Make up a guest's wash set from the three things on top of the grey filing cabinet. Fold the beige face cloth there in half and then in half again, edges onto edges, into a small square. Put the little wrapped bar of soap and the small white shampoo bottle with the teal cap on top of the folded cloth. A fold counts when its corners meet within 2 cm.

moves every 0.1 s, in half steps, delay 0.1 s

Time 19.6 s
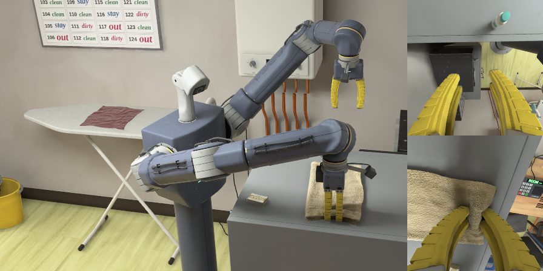C526 R571733585500600500475500403021e490697605 L604703697500600500403500523060e585667778

R505508516498500502491
R505508516498500500492
R503508514500500500494
R503508508500500500495
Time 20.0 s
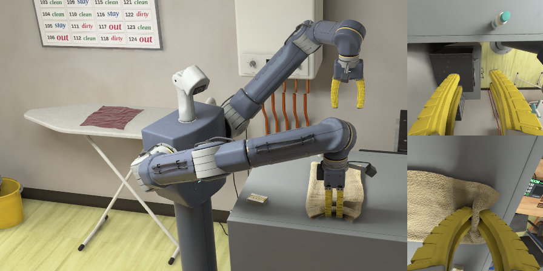C526 R571734589500600500476500403008e490697605 L604703697500600500403500523060e585667778

hold
hold
R500508500
R500506500
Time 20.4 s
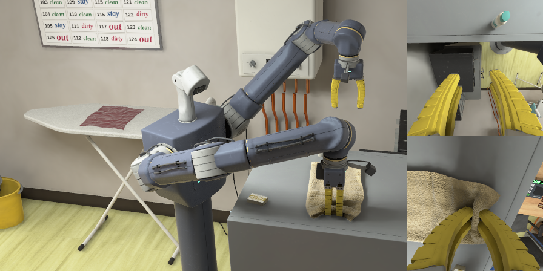C526 R572734589500600500476500403007e489697605 L604703697500600500403500523060e585667778

R502496504
R503482510
R505460518
R506442526
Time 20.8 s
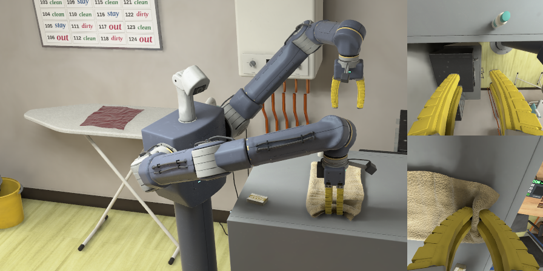C526 R572731591500600500476500403007e491694608 L604703697500600500403500523060e585667778

R509436535
R511434545
R516440555
R516446561
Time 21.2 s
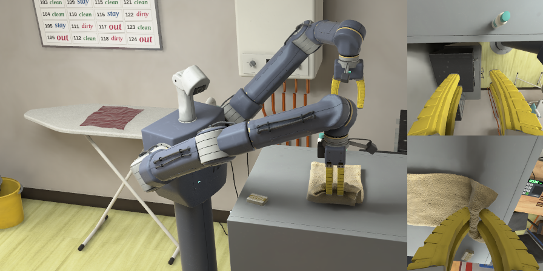C526 R574717599500600500476500403007e495686617 L604703697500600500403500523060e585667778

R516452561
R514458559
R512466549
R509476535
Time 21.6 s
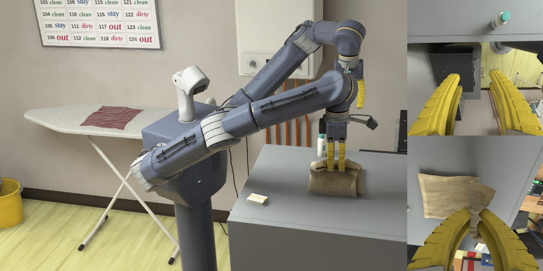C526 R577708612500600499476499403007e499680627 L604703697500600500403500523060e585667778

R505488518
R502496506
hold
hold
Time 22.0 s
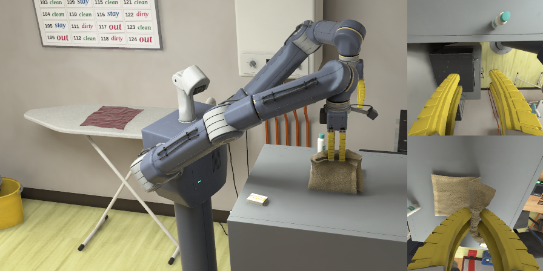C526 R578705615500600499476500403007e500680629 L604703697500600500403500523060e585667778

R500500500
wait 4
R505510518
R511522535
R516536553
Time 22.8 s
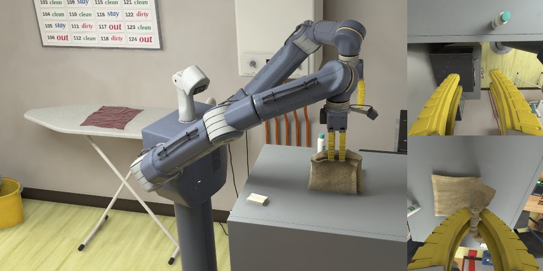C526 R579707618500600500476500403007e500680628 L604703697500600500403500523060e585667778

R521544563
R521554565e513532481
R516560559
R511562545502502500500
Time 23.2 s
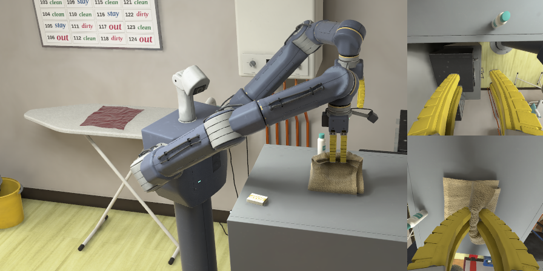C526 R583717631500600499476499403007e502686624 L604703697500600500403500523060e585667778

R508558531
R505544518
R503530510
R500514506
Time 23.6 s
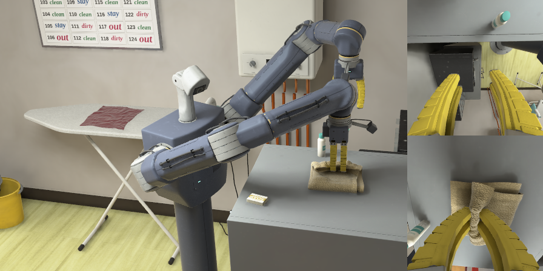C526 R584728637500600500475500403007e503692620 L604703697500600500403500523060e585667778

hold
hold
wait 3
R500500498500500500531
hold
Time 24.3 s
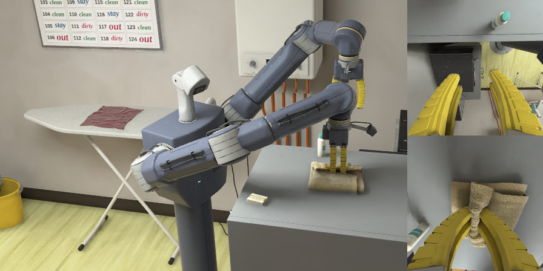C526 R584729637500600500475500403007e503692620 L604703697500600500403500523060e585667778

R500500500
hold
hold
hold
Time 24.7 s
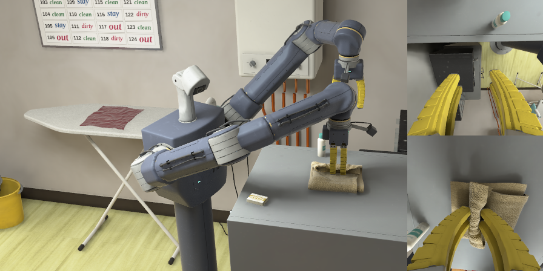C526 R584729637500600500475500403029e503692620 L604703697500600500403500523060e585667778

hold
R500500500500500500497
hold
hold
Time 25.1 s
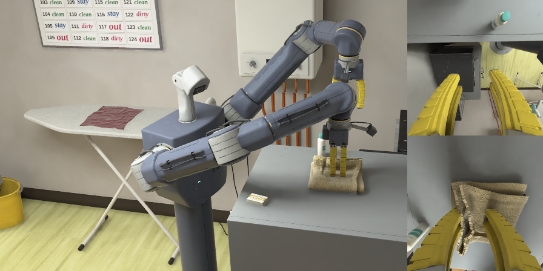C526 R584729637500600500475500403039e503692620 L604703697500600500403500523060e585667778

hold
hold
R502498506
R505494520
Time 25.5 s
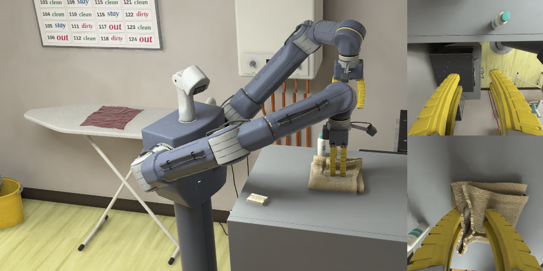C526 R584729637500600500475500403037e503692620 L604703697500600500403500523060e585667778

R508492533
R511496541
R511498539
R511498535
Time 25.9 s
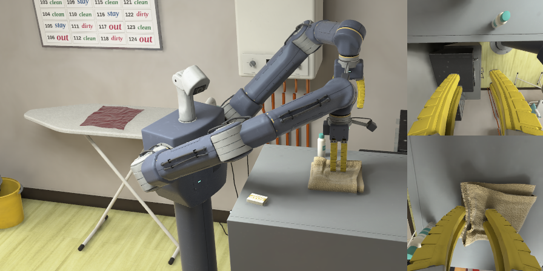C526 R586728644500600500475500403037e506691624 L604703697500600500403500523060e585667778

R508490531
R506480526
R505468520
R503458512
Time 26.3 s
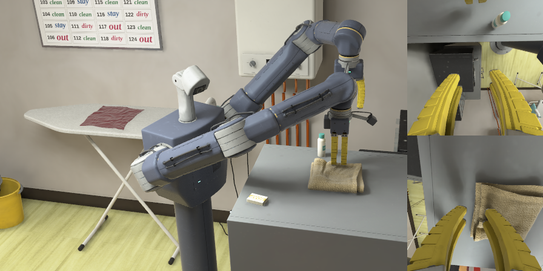C526 R588725651500600500475500403037e508689629 L604703697500600500403500523060e585667778

R488460497500502500521
R464476481500506500500
R441488462500508500500
R424492453500508500500
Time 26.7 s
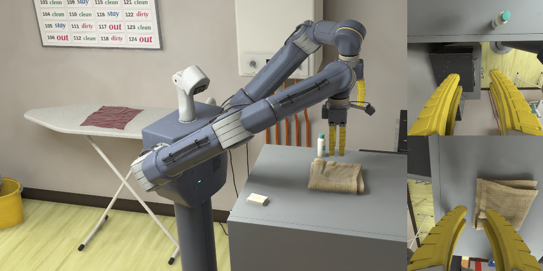C526 R583718649500600500472500404045e502685626 L604703697500600500403500523060e585667778

R416492450500510500500e427500431
R414492450500510502500
R416496450500510502500
R416498450502508502500
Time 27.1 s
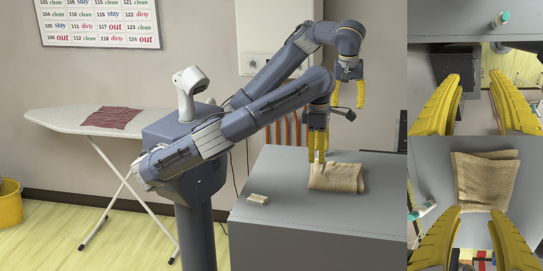C526 R566717638500600499465500406059e485684611 L604703697500600500403500523060e585667778

R414500450502508502500
R414500448500510502500
R416500450500510500500
R416500450500508500500
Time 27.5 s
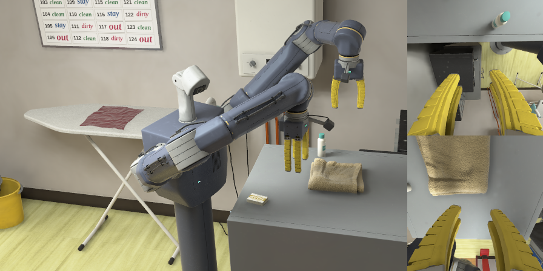C526 R547716627500600500459500409059e467686601 L604703697500600500403500523060e585667778

R416504450500508502500
R416510450500510502500
R423518456500510502500
R435530461500508502500
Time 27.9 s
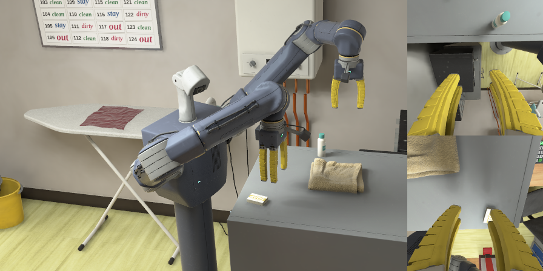C526 R529718616501600500453500412059e449689594 L604703697500600500403500523060e585667778

R452534471500508502500
R468532480500508502500
R483524489500508500500
R494512496500504500500
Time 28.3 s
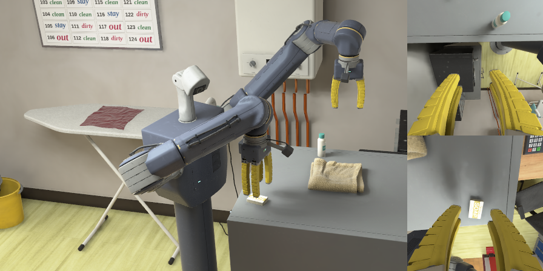C526 R520725610500600500447500415059e441694590 L604703697500600500403500523060e585667778

hold
hold
hold
R506518502500500500497
